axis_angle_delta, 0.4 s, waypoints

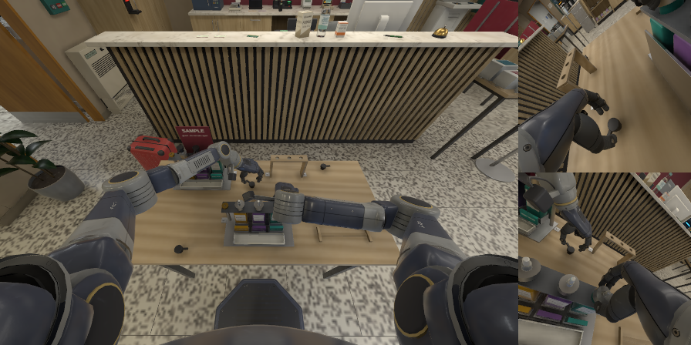R 406 -69 155, 0 2 -100, 98 -19 0, 28, tips 16 25 124, 24 68 125, 6 68 125, -10 44 56, -22 42 51. L 581 36 53, 0 0 -100, -26 97 0, 48, tips 15 -15 124, 24 -78 126, 7 -78 126, -10 -40 66, -21 -39 59. Base. Head 0 52. Camera 110 0 720, 61 0 -79, 0 -100 0

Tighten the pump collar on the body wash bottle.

right position: -0.2 -0.1 0.0; rotation: -0.08 0.04 -1.00 13.6; gripper: 1.3; thumb: 0.3 2.5 -0.8; index: -0.2 -1.3 -0.3; middle: 0.0 -1.2 -0.4; ring: 0.0 -0.1 0.0; little: 0.0 0.0 0.0
left position: 0.0 0.1 0.0; gripper: 4.8; thumb: 0.0 0.0 0.0; index: 0.0 -0.1 0.0; ring: 0.0 -0.1 -0.1; little: 0.0 0.0 0.0
base: 0.0 0.0 0.0
